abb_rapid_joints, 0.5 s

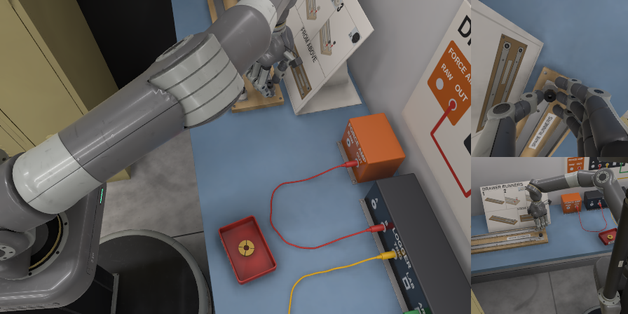R joints -12 64 57 74 -77 83 -162, 552 452 65, 0 0 -100, -87 -49 0, 21, tips 0 -22 176, 30 18 178, 0 22 179, -30 18 177. Torso joints 738. Camera 450 -239 820, -1 52 -86, 100 -6 -5
MoveAbsJ [-11.6,63.7,57.3,74.4,-77.0,82.6,-162.0], vmax, fine, tool0;
g_MoveTo 21.2;
Set_thumb [0.0,-22.5,176.0];
Set_index [30.3,18.2,178.1];
Set_middle [0.0,22.0,178.7];
Set_ring [-30.3,17.9,177.4];
Set_torso [737.7];

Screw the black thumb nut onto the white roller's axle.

MoveAbsJ [-17.2,57.5,44.1,74.6,-61.6,75.1,-126.1], vmax, fine, tool0;
g_MoveTo 3.4;
Set_thumb [0.0,-3.2,168.1];
Set_index [30.3,8.3,174.1];
Set_middle [0.0,7.0,173.7];
Set_ring [-30.3,8.0,174.3];
